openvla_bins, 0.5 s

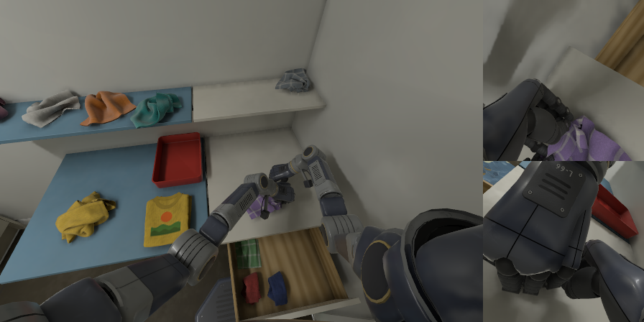R 161 117 853, 0 62 79, -100 -3 3, 0, tips 22 51 120, 22 62 127, 4 43 120, -12 48 121, -27 50 109. L 181 176 804, 8 42 90, -100 1 8, 0, tips 13 -41 122, 22 -47 124, 3 -45 125, -12 -47 122, -27 -49 109. Base. Head -10 52. Camera 1549, 0 -61 -79

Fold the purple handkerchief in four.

129 127 128 128 128 128 0 128 128 128 128 128 128 128 128 128 128 128 128 128 128 128 128 128 127 128 128 128 0 128 128 128 128 128 128 128 128 128 128 128 128 128 128 128 128 128 128 128 128
